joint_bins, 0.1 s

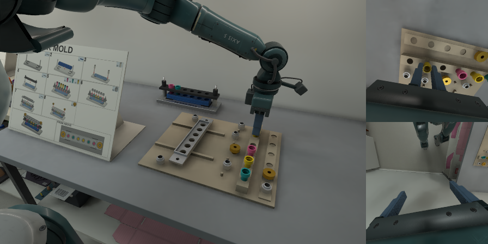R joints -39 137 81 112 -46 100 -110, 317 -153 492, 0 0 -100, 0 100 0, 110. L joints 54 73 -77 79 -96 67 -14, 416 511 57, 0 0 -100, -33 -94 1, 21. Torso joints 492. Base. Camera 246 -42 425, -7 84 -54, 100 8 0

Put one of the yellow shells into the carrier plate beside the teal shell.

128 128 128 128 128 128 128 255 128 128 128 128 128 128 128 36 128 128 128 128
